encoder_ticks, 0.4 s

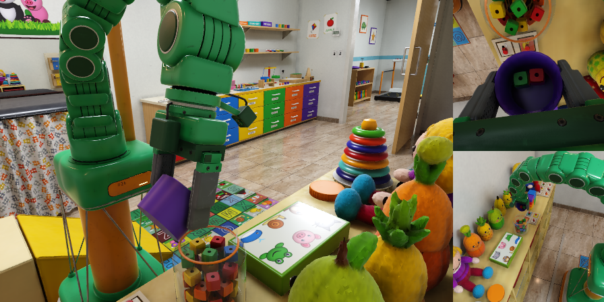R joints 23 11 -16 18 12 23 81, 701 -136 984, 0 -25 -97, 100 0 0, 76. Camera 990 -323 1174, -68 66 -32, 70 71 -2
2315,2175,1868,2256,2188,2306,2972,76

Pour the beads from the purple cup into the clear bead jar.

2335,2172,1755,2250,2151,2306,3113,66
